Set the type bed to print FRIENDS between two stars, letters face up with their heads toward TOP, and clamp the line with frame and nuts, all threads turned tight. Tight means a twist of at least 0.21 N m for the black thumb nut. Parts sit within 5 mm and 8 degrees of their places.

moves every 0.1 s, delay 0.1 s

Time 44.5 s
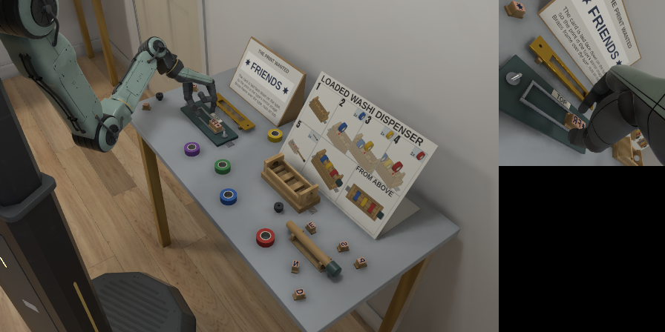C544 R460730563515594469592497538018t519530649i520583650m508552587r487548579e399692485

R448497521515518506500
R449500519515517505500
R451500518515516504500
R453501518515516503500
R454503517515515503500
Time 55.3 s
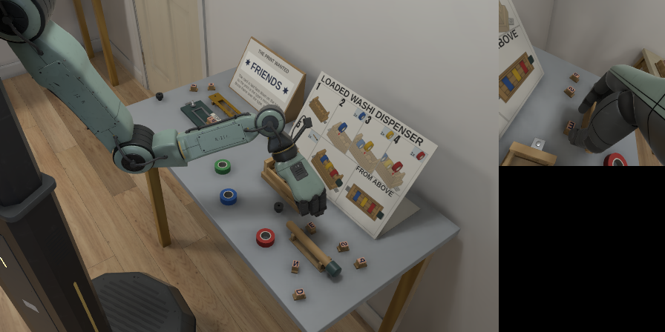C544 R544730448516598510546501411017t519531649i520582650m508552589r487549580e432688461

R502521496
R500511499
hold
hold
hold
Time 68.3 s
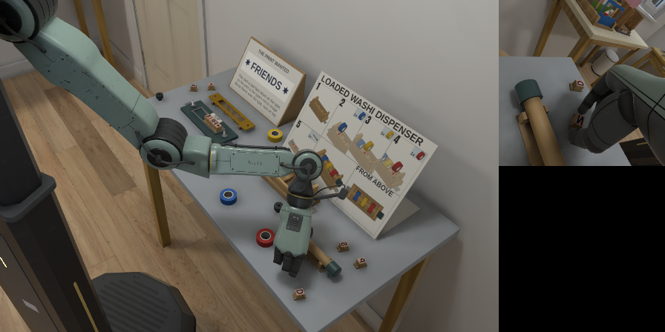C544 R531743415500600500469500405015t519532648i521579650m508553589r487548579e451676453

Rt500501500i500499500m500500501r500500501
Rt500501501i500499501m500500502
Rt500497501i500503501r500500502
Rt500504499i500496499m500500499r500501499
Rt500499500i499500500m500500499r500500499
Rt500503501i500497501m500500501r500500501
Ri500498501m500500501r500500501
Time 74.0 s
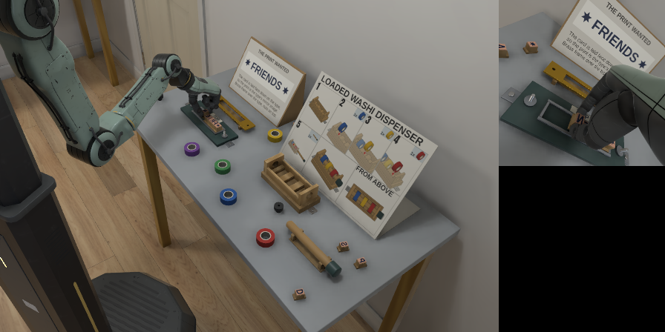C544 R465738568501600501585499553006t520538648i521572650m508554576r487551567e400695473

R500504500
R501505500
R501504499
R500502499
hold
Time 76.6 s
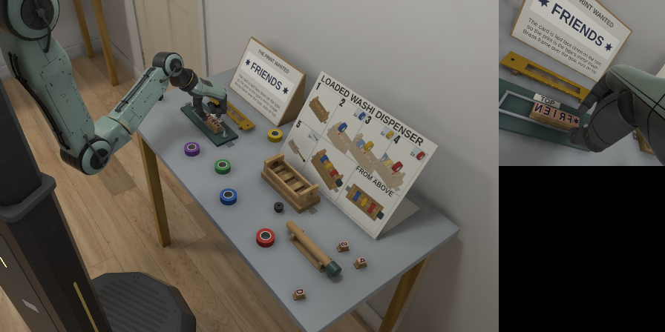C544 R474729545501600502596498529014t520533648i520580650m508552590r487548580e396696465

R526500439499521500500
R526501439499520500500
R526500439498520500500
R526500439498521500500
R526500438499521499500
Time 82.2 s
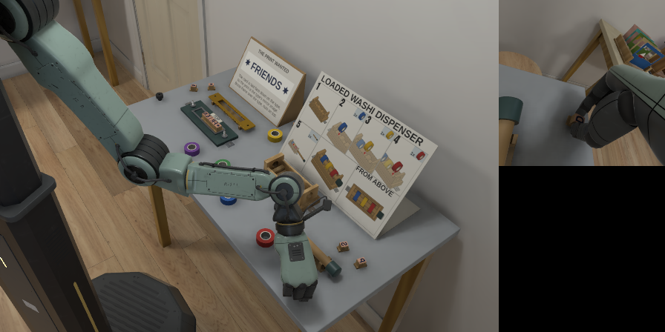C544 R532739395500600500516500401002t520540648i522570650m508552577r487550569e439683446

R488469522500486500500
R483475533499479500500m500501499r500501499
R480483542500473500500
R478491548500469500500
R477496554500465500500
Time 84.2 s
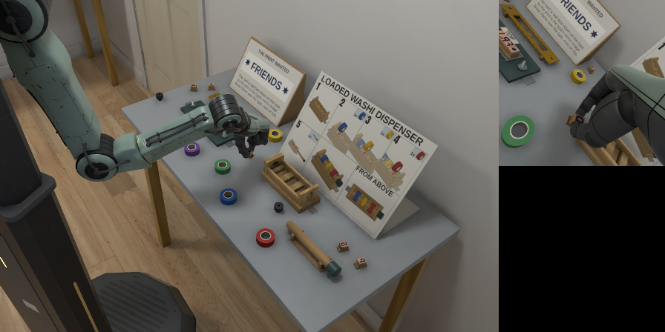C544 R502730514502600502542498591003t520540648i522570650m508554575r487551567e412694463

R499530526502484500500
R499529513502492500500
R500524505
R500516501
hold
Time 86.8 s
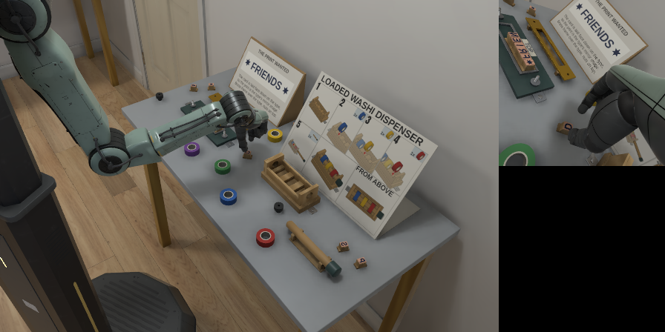C544 R501731521501600503549497587017t520531649i521582650m508552589r487548579e411694465

R500495500499526500500
R500497500499526500500
R500498501499525500500
R499499500499524500500
R499500500500524500500
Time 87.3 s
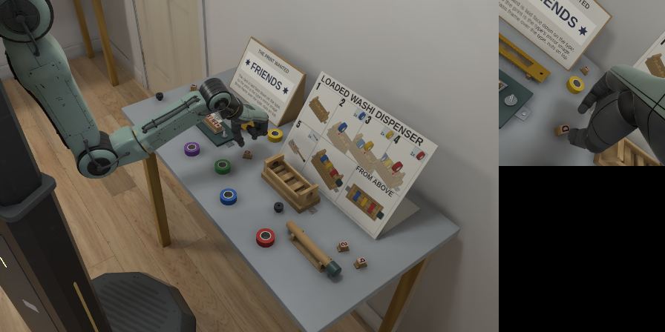C544 R501729521501600501584498554017t520530649i521582650m508552589r487548579e403695464

R500501500500524500500
R500501500499524500500
R500501501499524501500
R500503501500524501500
R500505500500525500500
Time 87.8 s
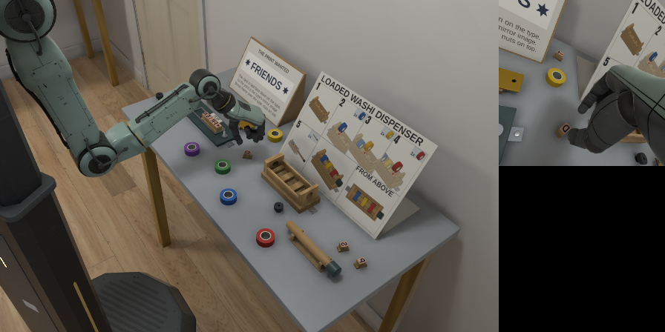C544 R501730521501600500600499510017t520530649i521582650m508552589r487548579e403695466

R500506500499524500500
R500508501499521501500
R500511501500515501500
R500512500500509500500
hold
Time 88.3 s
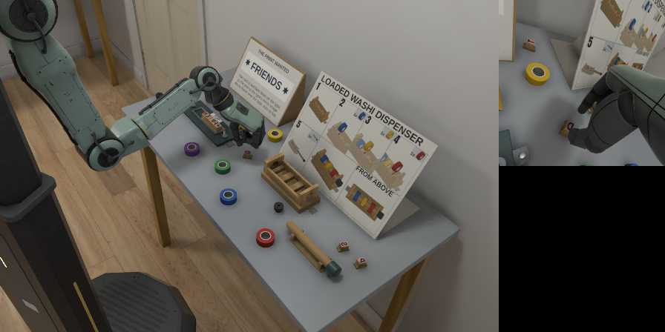C544 R501735521500600500597500476017t520530649i521582650m508552589r487548579e406694470

hold
R500501500500500500500
R500505500500502500500
R500509499500503500500
R499513499
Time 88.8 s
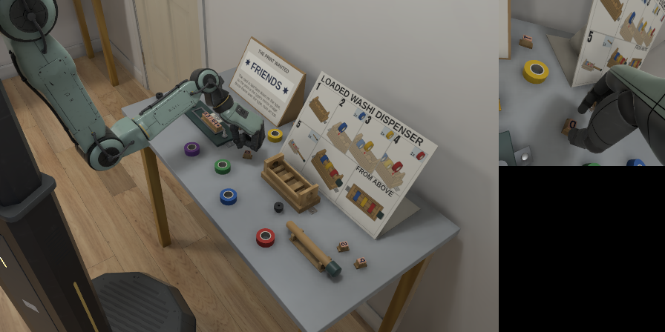C544 R501737521500600500596500473017t520530649i521582650m508552589r487548579e406694470

R499514499500501501500t500502500i500498500
R500512500500501500500t500503500i500496499
R501508500t500507499i500492498m500500497r500501498
R499504500t500501500i500498500m500500501r500500501
Rt500499500i500502500m500500501r500500501
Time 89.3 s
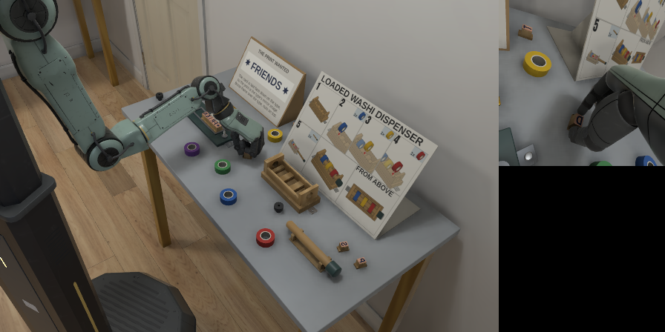C544 R501743521500600500596500472010t520535648i521576649m508552588r487549579e405694470

hold
Rt500500501i500499500
Rt500504500i500497500
Rt500505500
Rt500506500i500497501
Ri500497501
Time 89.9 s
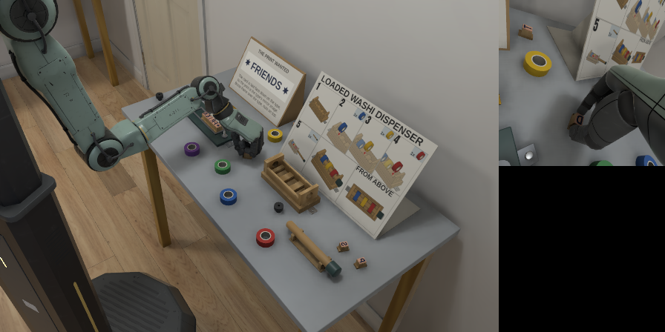C544 R501743521500600500596500472007t520538649i521576651m508552589r487548580e405695470

Rt500504500i500496500
Rt500502499
Rt500506498i501493498m500500498r500500498
Rt501510497i502490497m500500496r500500496
Ri502490497
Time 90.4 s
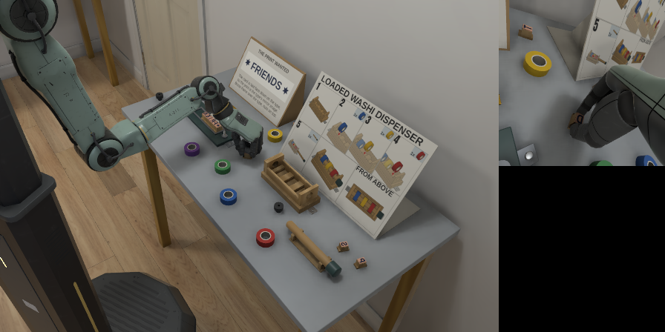C544 R501743521500600500596500472005t520539649i521574650m508552587r487548578e405695470

Rt501511497i501489497m500500496r500500496
Rm500500496r500500497
Rr500500497
Rm500500496r500501497
hold
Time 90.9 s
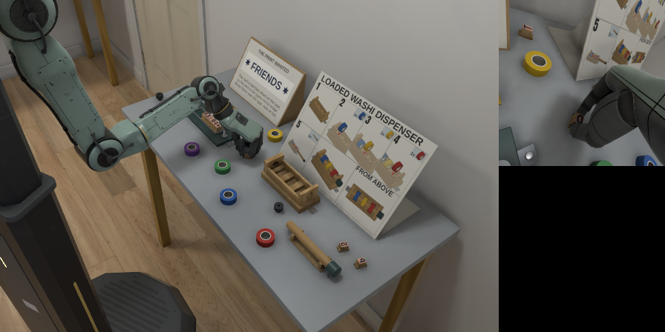C544 R501743521500600500596500472004t520540649i521574650m508553582r487549573e405695470

R500498500m500500496r500501497
R500489501
R498478503500499500500m500501497r500501497
R492470510500495500500
R484468519500491500500
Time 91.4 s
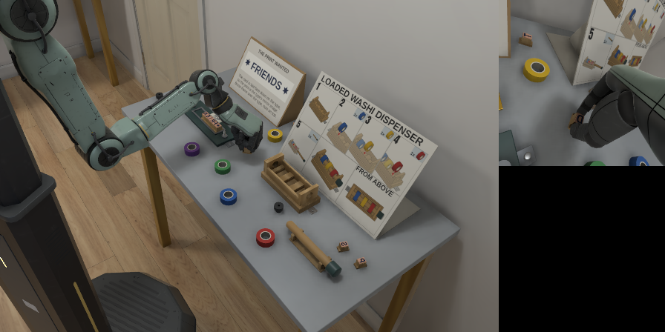C544 R500734523501600500597500475005t520540649i521574650m508554577r487550568e405694471

R474474531500485500500m500500499r500501499
R467482541500480500500
R464491546500478501500
R462496548500478501500
R462499548501477500500
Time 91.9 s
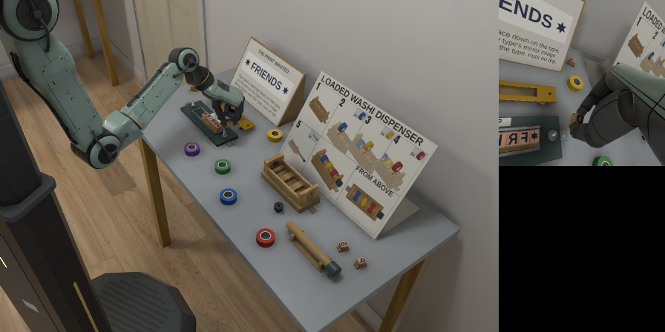C544 R482725545501600500599499510005t520540649i521574650m508554576r487551568e402694473

R462502548501477500500
R463506546501478501500
R466510543501479501500
R473516534501484501500
R483521522502490501500
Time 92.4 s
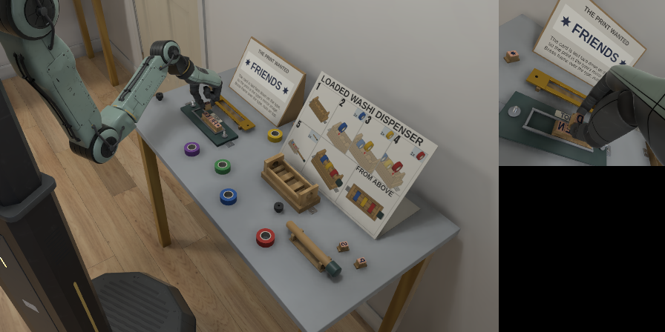C544 R464729569501600500588499547005t520540649i521574650m508554576r487551567e401694477

R492522510502495500500
R497519503501498500500
R499511500
R500504499
hold
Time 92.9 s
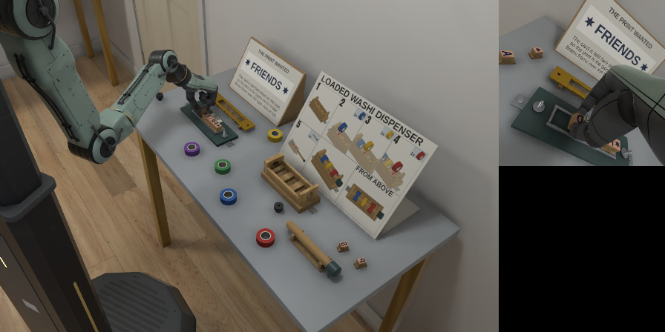C544 R462737572501600501586499551005t520540649i521574650m508554576r487551567e400694476

hold
R501502499
R502503498
R501505498
R500506498
R500505499
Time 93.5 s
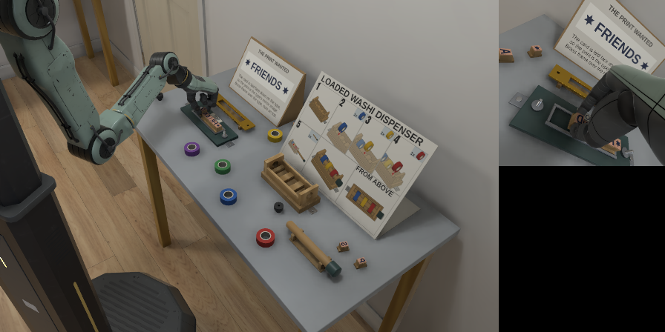C544 R463739571501600501586499551005t520540649i521574650m508554576r487551567e400694475

R500504500
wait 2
Rt500508498i501492498
Rt500503499i500497499
Rt500499500i500501500
hold
Rt500499500i500501500
Rt500499500
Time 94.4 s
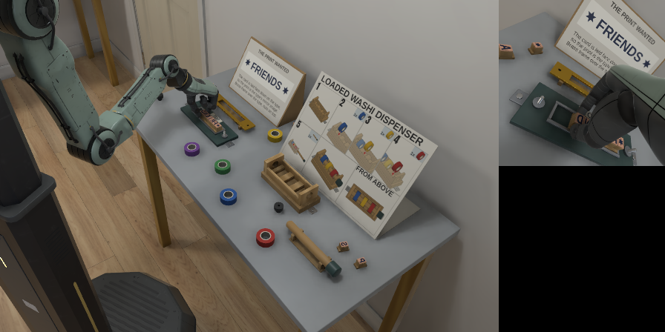C544 R463740571501600501586499551008t519537649i521576651m508554576r487551567e400695474

Rt500497500i499503500
Rt500494500i499506500m500499503r500499503
Ri499504500m500500505r500497507
Rm500497507r500497508
Rm500499508r500499507
Rm500501505r500500505
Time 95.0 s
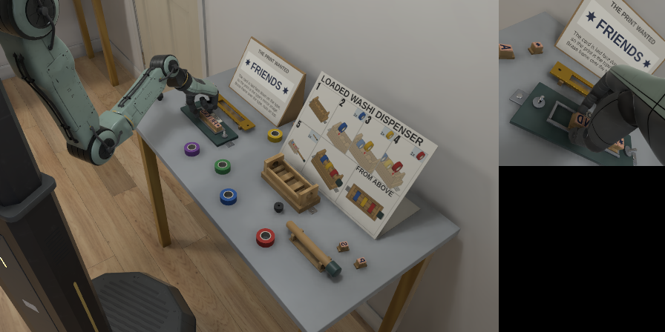C544 R463740571501600501586499551015t519532649i520581651m508551583r487548576e400695474

R501498500m500502504
R501489500m500500503r500500502
R501477498i500500499m500500503
R506469491500501500500t500499500i500501499m500500502
R514466481
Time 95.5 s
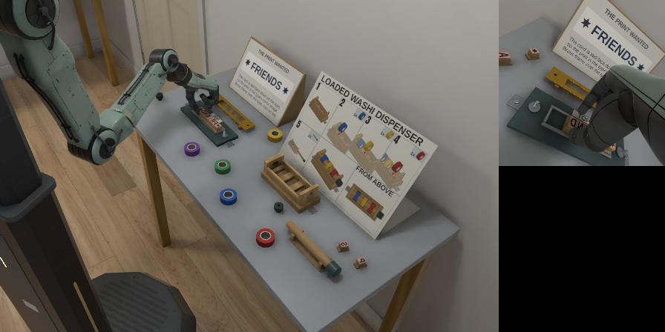C544 R464731569501600502586498551016t519532649i520581650m508552589r487548579e400694475

R525472468499502500500i500501500m500500501
R534481456499504501500
R539490450500505501500
R540496449500504500500
R539499448499504499500
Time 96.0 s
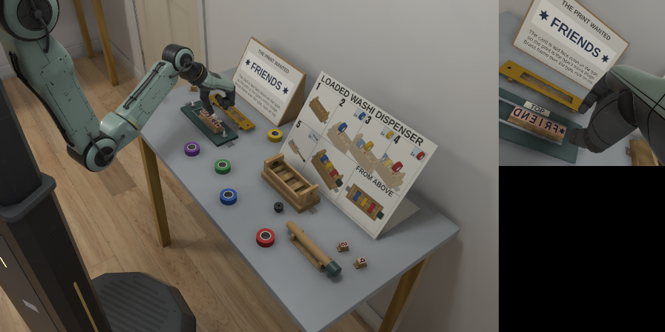C544 R484722542500600502589499545017t519531649i520582650m508552590r487548579e401695468

R539500449499505499500
R539500448499505500500
R540500448499505500500
R540500448499505499500
R539501449499504499500
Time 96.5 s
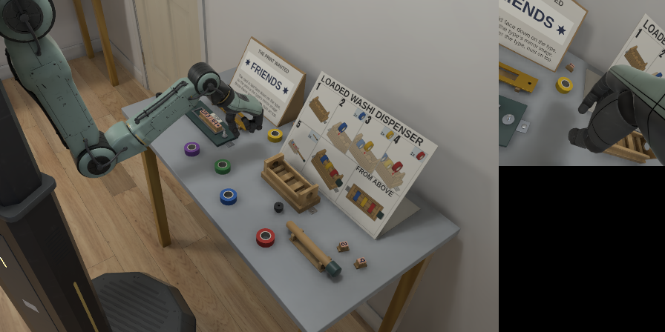C544 R503722516500600502593499537017t519531649i520582650m508552590r487548579e404695464

R539500449499504500500
R540500449499505500500
R540500449499505499500
R539500449499505499500
R539499449499505499500
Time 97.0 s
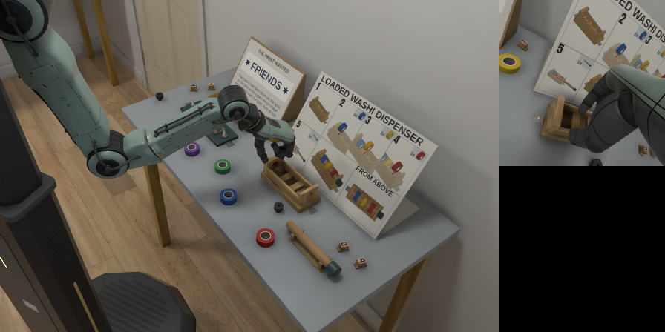C544 R524722487500600502596500530017t519531649i520582650m508552590r487548579e416693462

R540499449499504500500
R540500449499504500500
R539500449499505499500
R539500449499505499500
R539500449499505499500
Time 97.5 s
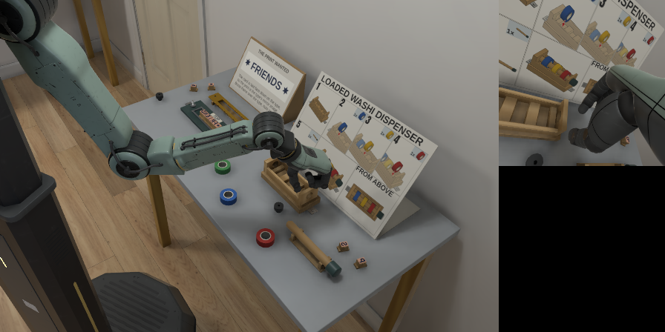C544 R545722458500600501598500522017t519531649i520582650m508552590r487548579e434687454

R539503449499505499500
R538509451499504499500
R533518458499504499500
R526525467499503499500
R515526481499502499500
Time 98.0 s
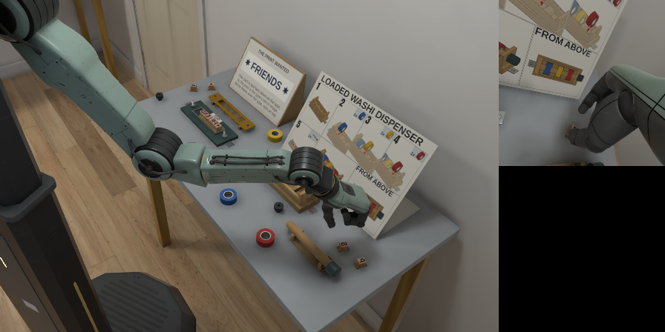C544 R564729433499600501599501515017t519531649i520582650m508552590r487548579e451675443

R506522493
R501513500
R500504502
hold
hold
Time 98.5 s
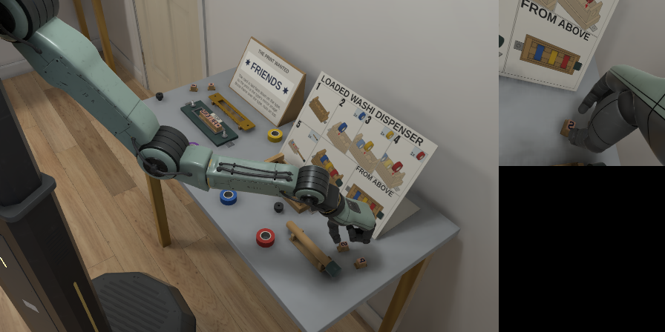C544 R565735431500600500599500514017t519531649i520582650m508552590r487548579e453674443

R500505500
R499510500
R499513500
R499513500t501502500i500499500
R500511499
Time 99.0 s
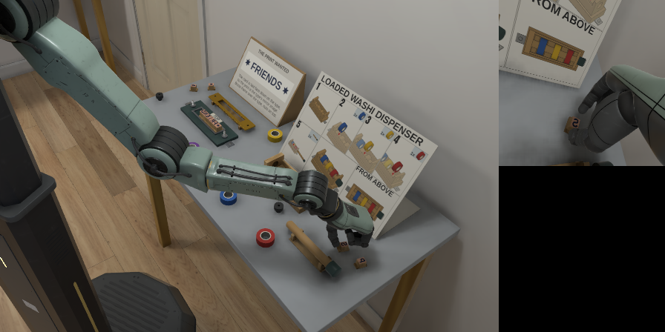C544 R565741431500600500599500514017t519531649i520582650m508552590r487548579e453674443

R500508500t501506499i501495499m500500498r500500499
R500504500t500501500i500499500m499500500r500500501
Rt500503500i500498500r500500499
Rt499498501i499502501m500500501r500500501
Rt500501500i500499500
Rt500506499i500494499m500500498r500500498
Rt500503500i500497500m500500501r499500500
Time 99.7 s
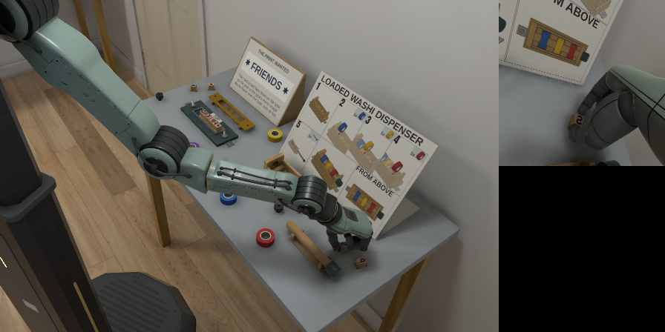C544 R565743430500600500599500514012t520535649i521579650m508552589r487548580e453674442

Rt500504500i500497500m500500501r500500501
Rt500503501i500497501r500500501
Rt500504500i501496500
Rt500501499i500499499
Rt500505498i500496498m500500498r500500498
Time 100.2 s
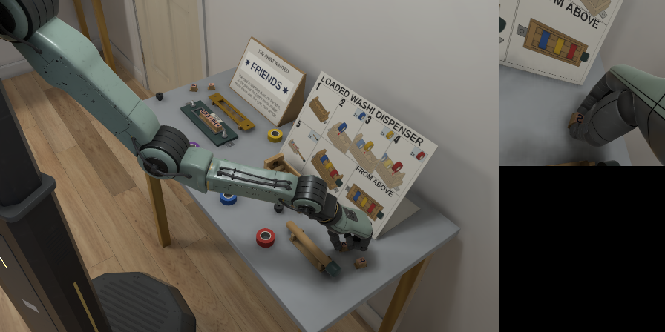C544 R565743430500600500599500514005t520539649i521575651m508552590r486548580e453674442

Rt501508497i501492497m500499496r500500496
Rt501509498i502491498
Ri501491498m500500496r500500496
Rm500500496r500500497
Rm500500496r500500497
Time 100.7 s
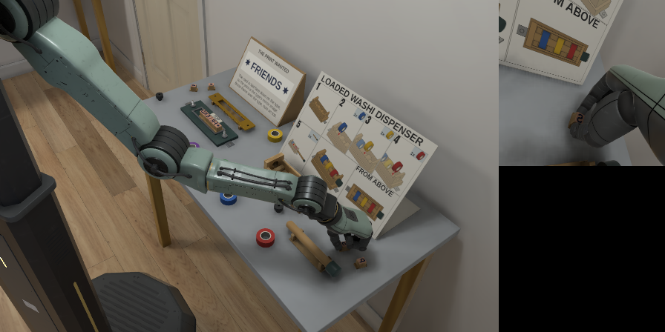C544 R565743430500600500599500514004t520540649i521574650m508552584r486549574e453674442

Rt501509497m500500496r500501497
hold
R500498500m500500496r500501497
R499486501
R498473502m500501497r500501497
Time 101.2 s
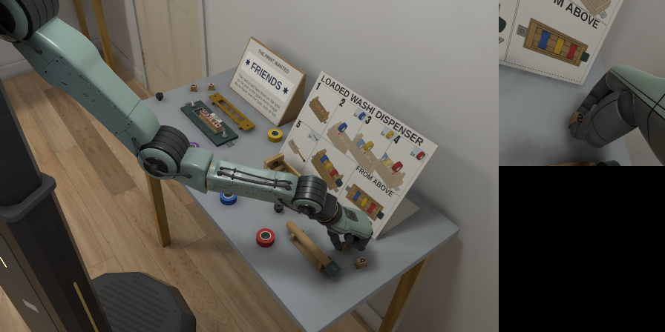C544 R565742430500600500599500514004t520540648i521575650m508552579r486550570e452674443

R494462508
R489456514500499500500
R482459524500498501500m500501499r500501499
R474468534500497501500
R468479543500496501500
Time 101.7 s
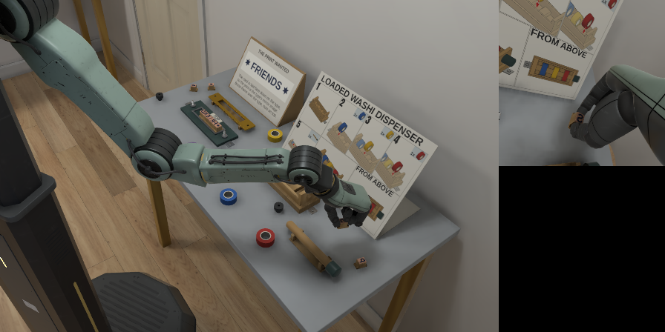C544 R559721439501600500599499515005t520540648i521575650m508553576r486551567e445680448

R463489549500496501500
R460496552500496501500
R459500553501495501500
R460501553501495502500
R461501553501495502500
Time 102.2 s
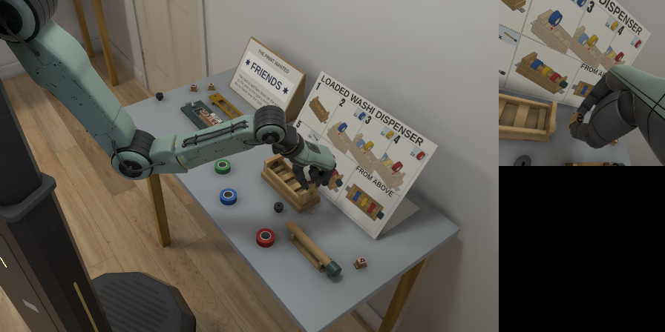C544 R539716466501600499597499523005t520540648i521575650m508554576r486551567e427690458

R460501553500496501500
R459501553500496501500
R460501552501495501500
R461501552501495501500
R460501553501496501500
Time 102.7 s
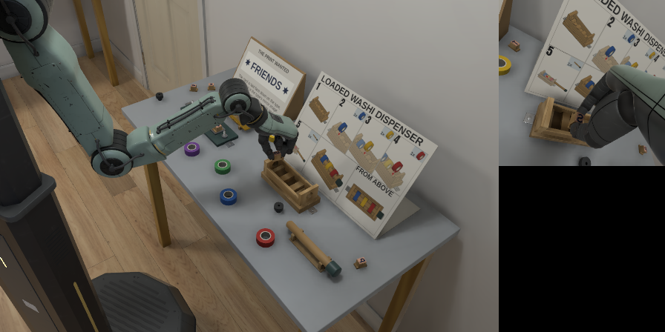C544 R515716499501600499595499532005t520540648i521575650m508554576r486551567e412694464

R460501553501496501500
R460500553500495501500
R460500552500495501500
R460500552501495501500
R461501552501495501500
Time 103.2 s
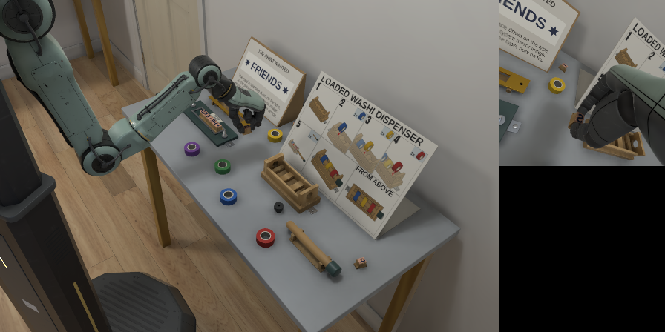C544 R496716525500600499592500538005t520540648i521575650m508554576r486551567e404695467

R461501552501496500500
R461500552501496500500
R460501552501495501500
R461503552501495501500
R463508550501496501500
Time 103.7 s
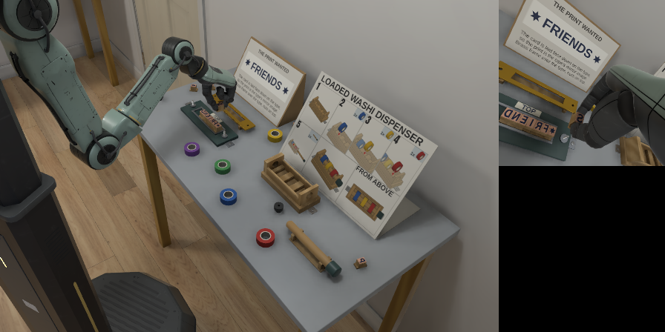C544 R474717554501600500589500546005t520540648i521575650m508554576r486551567e402694474

R464516547500496501500
R471527538500497501500
R481536525501498501500
R491536513
R498528504
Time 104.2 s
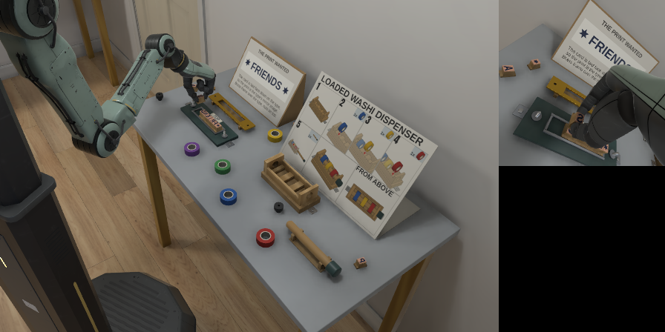C544 R459730575500600499586501550005t520540648i521575650m508554576r486551567e401693480

R500517500
R501508499
hold
hold
hold
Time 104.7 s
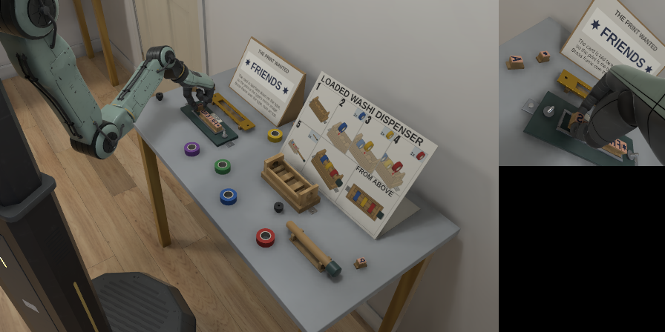C544 R459737575500600500586500550005t520540648i521575650m508554576r486551567e401694479

hold
hold
R500500499
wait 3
R501501498501499498500
R502502496501499497500
R502502496501499498500
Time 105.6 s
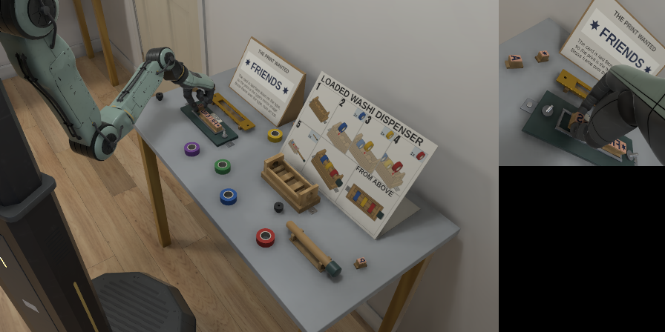C544 R460737574502600501586498551005t520540648i521575650m508554576r486551567e400694477

R501502499
R500504499
R500505499
R501505500
R501504500
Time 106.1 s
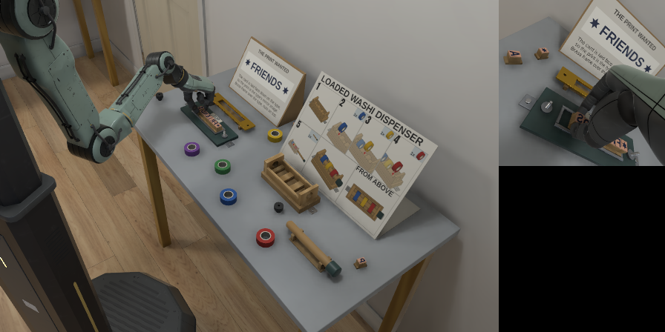C544 R460739574503600501585497552005t520540648i521575650m508554576r486551567e399694476

hold
R500501499
hold
Rt501508498
Rt501506499i501493498
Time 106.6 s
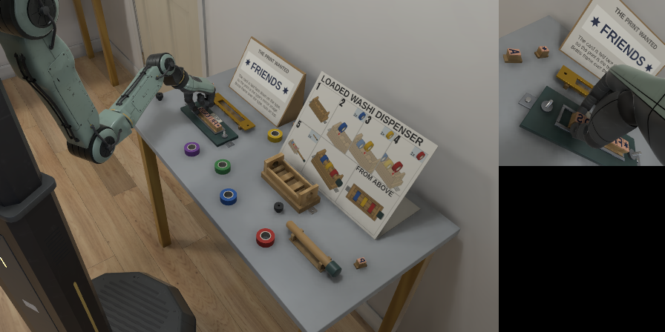C544 R460740574503600501586497552005t520540648i521575650m508554576r486551567e399694476

Rt500502499i500498499
Rt500500499i500501500
Rt500499500
Ri500501500
Rt500499500i500501500
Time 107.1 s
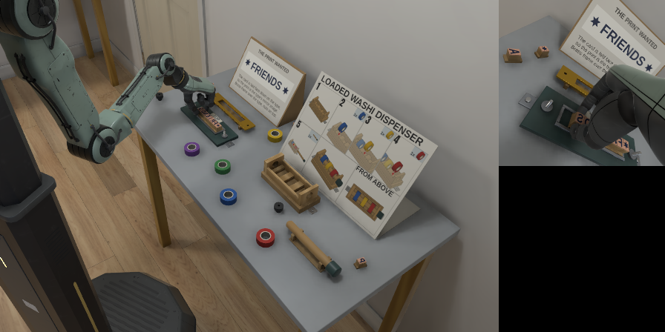C544 R460740574503600501586497552008t520538648i521576650m508554576r486551567e399694476

Rt500497500i499503500
Ri499503500
Rt500496500m500500502r500499503
Rt500497500i500501500m500497505r500497507
R500498501t500497500m500499508r500497508
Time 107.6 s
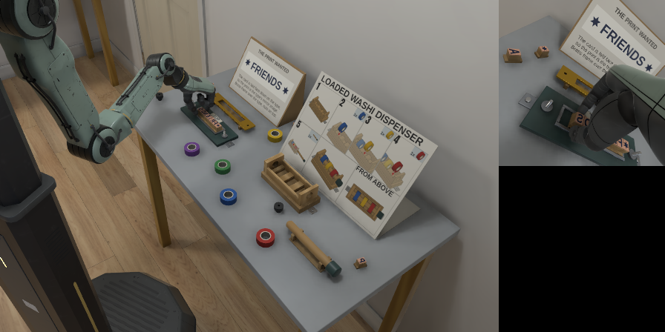C544 R460740574503600501586497552013t519534648i520580650m508552580r486549572e399694476

R500489501m500500505r500498507
R500479504500501500500t500497500i500502500m500500503r500500505
R502477516501506501500m500500503r500500504
R505481531503511502500
R507488546505516503500m500500503
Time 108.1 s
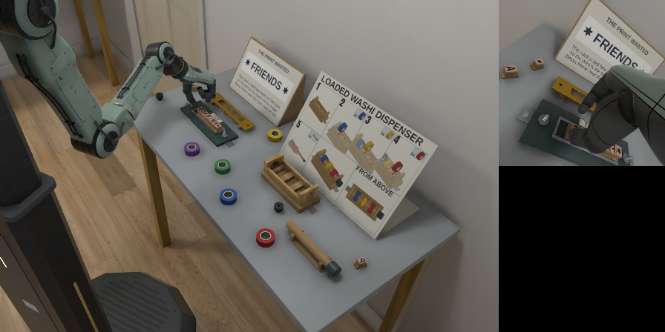C544 R461731581502600504590497544017t519531648i520582650m508552585r486548579e402692484

R508494556506520504500m500500503
R507498554506519503500
R506501548506518502500m499501502
R505504542506516502500
R505508537505513501500
